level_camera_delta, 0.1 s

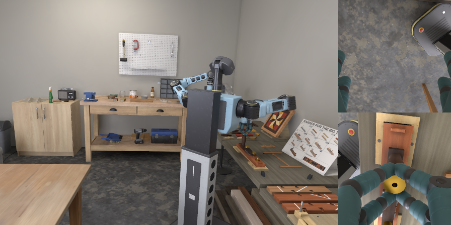R 598 512 1723, 0 100 0, 98 0 18, 0, tips 19 -5 131, 19 6 131, -19 7 130, -19 -4 130. L 350 307 1944, 0 100 0, 15 0 -99, 112, tips 18 66 131, 19 -66 131, -19 -66 131, -19 66 131. Base. Camera 660, 1 21 98, 100 -4 0

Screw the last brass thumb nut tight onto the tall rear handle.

R500501500500570500500t500508496i500487494m500489495r500510495 L500500500500500500499i500500500m500500500r500500500 B500500500
